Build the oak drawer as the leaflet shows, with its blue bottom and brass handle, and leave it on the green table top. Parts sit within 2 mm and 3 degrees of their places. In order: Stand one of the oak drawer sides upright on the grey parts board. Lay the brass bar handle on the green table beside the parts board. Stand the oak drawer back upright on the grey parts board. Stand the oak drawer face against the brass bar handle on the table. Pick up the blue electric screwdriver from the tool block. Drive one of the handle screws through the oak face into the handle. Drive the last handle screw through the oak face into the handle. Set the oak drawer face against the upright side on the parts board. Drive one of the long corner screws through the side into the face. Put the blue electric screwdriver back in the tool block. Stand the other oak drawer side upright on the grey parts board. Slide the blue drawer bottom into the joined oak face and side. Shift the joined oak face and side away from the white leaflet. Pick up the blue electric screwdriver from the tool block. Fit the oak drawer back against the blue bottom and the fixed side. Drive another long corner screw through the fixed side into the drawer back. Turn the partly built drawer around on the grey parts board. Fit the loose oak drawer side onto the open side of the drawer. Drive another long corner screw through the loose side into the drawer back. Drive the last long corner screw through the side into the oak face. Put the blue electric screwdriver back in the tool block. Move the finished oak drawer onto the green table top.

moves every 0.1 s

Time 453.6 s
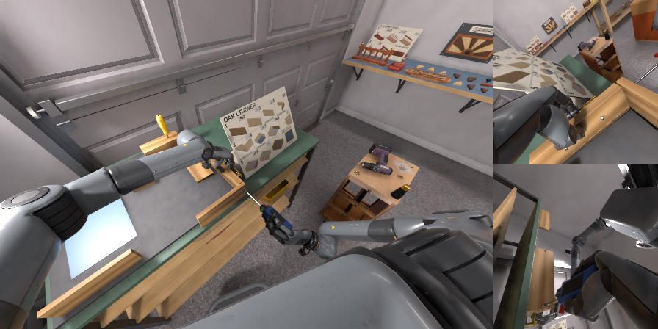C549 R521649317436492576441442444036t517520623i526571625m506575625r486568621e607588282 L472642370500600498422498438011t517466623i525438624m506439625r486440621e406572285

Rm499482494r498500500
Rm499482494r498500500
Rm499482494r498500500
Rm499482494r498500500
Rt507544483m499482494r498500500
Rm499482494r498500500
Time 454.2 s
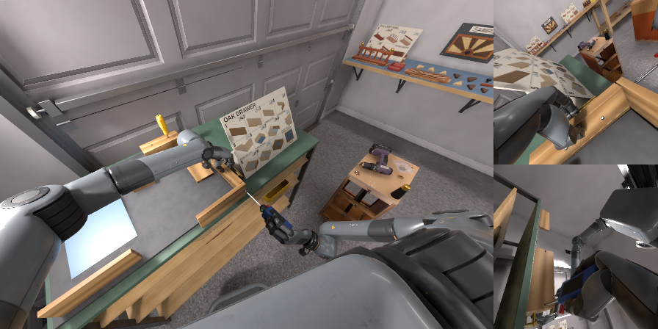C549 R521649317435492576441442444036t517520623i526571625m506575625r486568621e607588282 L472642370500600498422498438011t517466623i525438624m506439625r486440621e406572285

Rm499482494r498500500
Rm499482494r498500500
Rm499482494r498500500
R499499501m499482494r498500500
R500499499m499482494r498500500
R502499498499500500500m499482494r498500500
R503499497t506544482m499482494r498500500 Lt505466484i498521491m500511495r500505498
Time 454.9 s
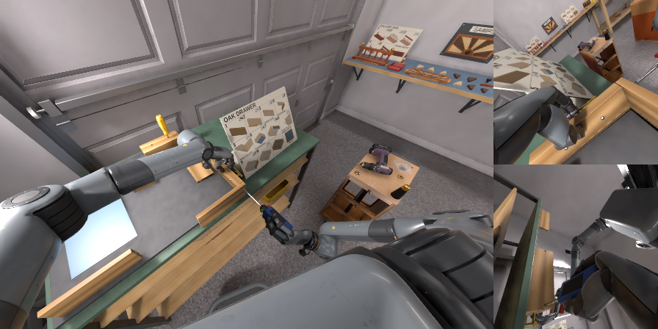C549 R521649317436492576441442444036t517520623i526571625m506575625r486568621e607588282 L472642370500600498421498438011t517466623i525438624m506439624r486440621e407572285

R502499497m499482494r498500500 Lt502486495i500508497m500504498r500502499
R501500497m499482494r498500500 Lt500501500i500499500m500499500r500499500
Rm499482494r498500500 Lt500501500i500499500m500499500r500498500
Rm499482494r498500500 Lt500501500i500498500m500498500r500498500
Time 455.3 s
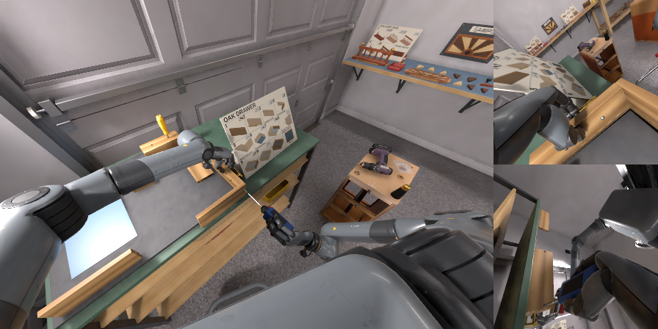C549 R522649316436492576441442444036t517520623i526571625m506575625r486568621e607588282 L472642370500600498421499438015t517469623i525437624m506438625r486439621e406572285

R500499500m499482494r498500500 Lt500501500i500498500m500498500r500497500
Rm499482494r498500500 Lt500505500i500495500m500495500r499494500
Rm499482494r498500500 Lt500509500i501492500m500493500r499492500
Rm499482494r498500500 Lt500507500i500495500m500495500
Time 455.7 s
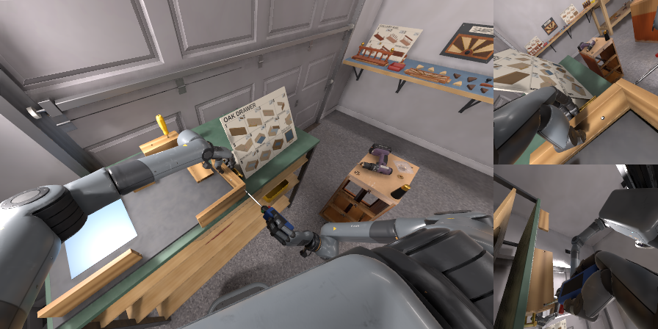C549 R522649316436492576441442444036t517520623i526571625m506575625r486568621e607588282 L472642370500600498421499438025t517474623i525431624m506433625r486433621e406572285

Rm499482494r498500500 Lt500503500i500499500
Rm499482494r498500500
Rm499482494r498500500
Rm499482494r498500500
Rm499482494r498500500
Rm499482494r498500500
Rm499482494r498500500 L500495500
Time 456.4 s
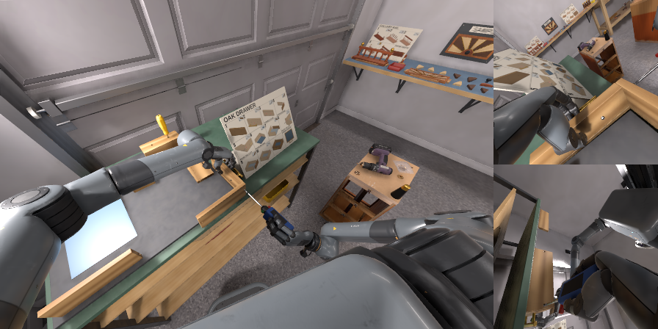C549 R522649316436492576441442444036t517520623i526571625m506575625r486568621e607588282 L472642370500600498421499438030t517477623i526430624m506430625r485430621e406572285

Rm499482494r498500501 L500488499
Rm499482494r498500501 L499480498
Rm499482494r498500500 L498476497500500499500
Rm499482494r498500500 L494481492500500498500
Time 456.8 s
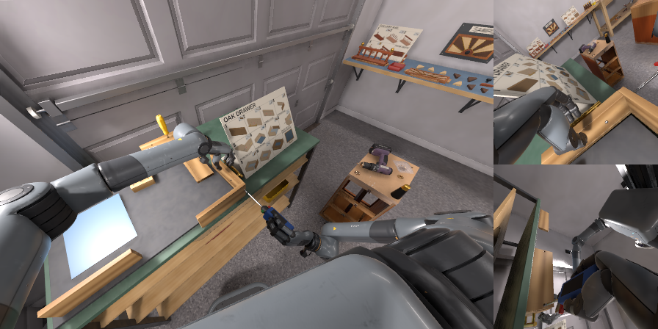C549 R522649316436492576441442444036t517520623i526571625m506575625r486568622e607588282 L472633369501600498421500438030t517477623i526430624m506430625r485430621e404569284

Rm499482494r498500500 L491490486499500496500
Rm499482494r498500500 L490499486499500496500
Rm499482494r498500500 L492504488499500497500
Rm499482494r498500500 L495509493499500498500
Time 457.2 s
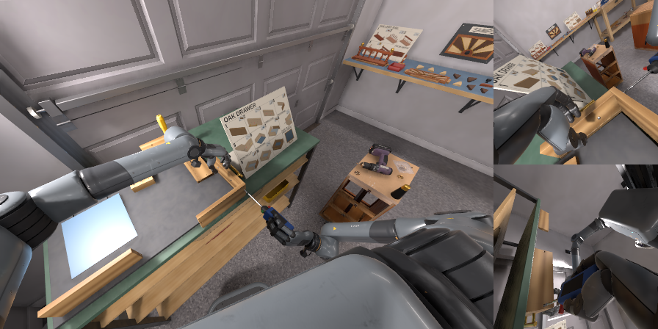C549 R522649316436492576441442444036t517520623i526571625m506575625r486568622e607588282 L468633363506600497422503438030t517477623i526430624m506430625r485430621e398569279

Rm499482494r498500500 L499511497
Rm499482494r498500500 L500512500
Rm499482494r498500500 L500512500
Rm499482494r498500500 L498513498m500497501
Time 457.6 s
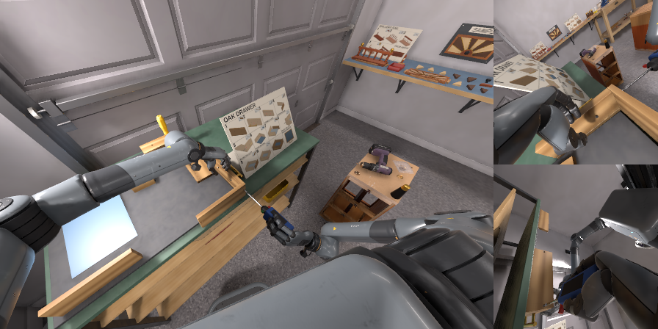C548 R522649316436492576441442444036t517520623i526571625m506575625r486568622e607588283 L468636364507600498422504438028t517477623i526431624m506433623r485430621e397571279

Rm499482494r498500500 L497514497i500498501
Rm499482494r498500500 L496514497m500495502
Rm499482494r498500500
Rm499482494r498500500 Lm500495502
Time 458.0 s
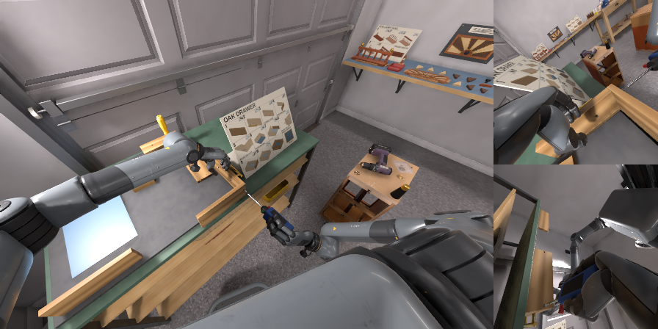C548 R522649316435492576441442444036t517520623i526571625m506575625r486568622e607588283 L468636364508600499422506438029t517477623i526430624m506432624r485430621e397572279

Rm499482494r498500500
Rm499482494r498500500 Lm500495502
Rm499482494r498500500
Rm499482494r498500500 Lm500494503
Rm499482494r498500500
Rm499482494r498500500
R499501504m499482494r498500500 Li500500501m500494503
Rm499482494r498500500 L498515498
Rm499482494r498500500 Lm500493503
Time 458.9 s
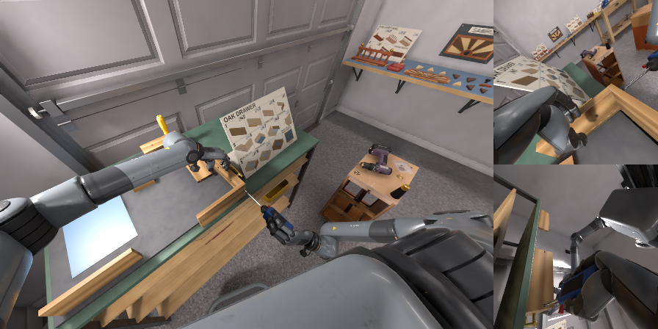C548 R522649317435492576441442444036t517520623i526571625m506575625r486568621e607588283 L468636364508600499422506438030t517477623i526430625m506431624r485430621e397572279

Rm499482494r498500500
Rm499482494r498500500
Rm499482494r498500500
R499500503m499482494r498500500 Lm500492503
R498500504m499482494r498500500
R498500504m499482494r498500500
R498500504m499482494r498500500
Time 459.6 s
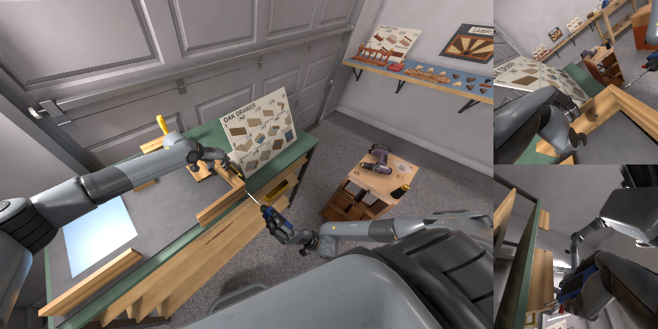C548 R521649317436492576441442444036t517520623i526571625m506575625r486568621e607588284 L468636364508600500422506438030t517477623i526429625m506431624r485430621e397572279

R498500504m499482494r498500500 Li500501500
Rm499482494r498500500 Lm500492503
R498500504m499482494r498500500 Lm500491503
Rm499482494r498500500
R497501505m499482494r498500500
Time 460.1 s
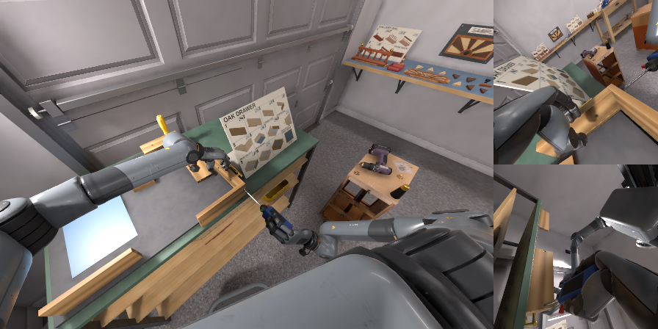C548 R521649318435492576441442444036t517520623i526571625m506575625r486568621e606588284 L468636364508600500422506438030t517477623i526429625m506431624r485430621e396572279

Rm499482494r498500500
Rm499482494r498500500 Li500502499
Rm499482494r498500500 Lm500490503
Rm499482494r498500500
Rm499482494r498500500
Rm499482494r498500500 L498515498i500502500
Rm499482494r498500500 L498517497
